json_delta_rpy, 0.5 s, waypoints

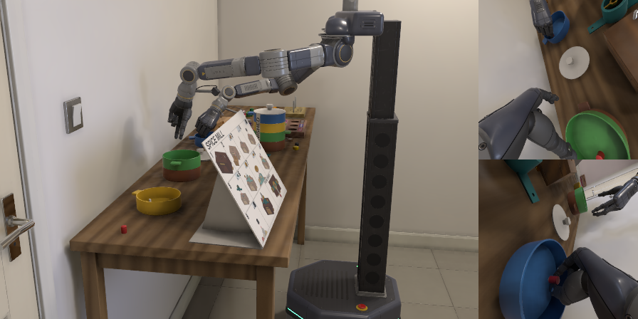R 649 0 27, 50 -1 -86, 4 100 1, 6, tips 16 30 124, 17 58 126, 6 45 62, -10 43 56, -22 42 51. L 633 372 140, 14 40 -91, -36 87 33, 96, tips 15 12 123, 24 -105 125, 7 -106 125, -10 -40 66, -22 -39 59. Base. Camera 87 2171 596, 17 -94 -28, -98 -18 0

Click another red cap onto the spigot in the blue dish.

{"right": {"position": {"x": -0.8, "y": -0.2, "z": 19.7}, "rotation": {"roll": 0.1, "pitch": 0.0, "yaw": 0.0}, "grip": 0.11, "thumb": {"thumb_x": -1.0, "thumb_y": -1.9, "thumb_z": 0.0}, "index": {"index_x": -1.0, "index_y": 8.1, "index_z": -0.5}, "middle": {"middle_x": 0.0, "middle_y": -2.4, "middle_z": 9.5}, "ring": {"ring_x": 0.1, "ring_y": -2.4, "ring_z": 8.2}, "little": {"little_x": 0.8, "little_y": -3.0, "little_z": 6.7}}, "left": {"position": {"x": -0.4, "y": -0.2, "z": 0.4}, "thumb": {"thumb_x": -0.2, "thumb_y": -0.5, "thumb_z": 0.2}, "index": {"index_x": 0.0, "index_y": -1.7, "index_z": 0.1}, "middle": {"middle_x": -0.1, "middle_y": 0.5, "middle_z": 0.2}, "ring": {"ring_x": -0.1, "ring_y": -0.2, "ring_z": -0.7}, "little": {"little_x": 0.4, "little_y": 0.4, "little_z": -0.3}}}
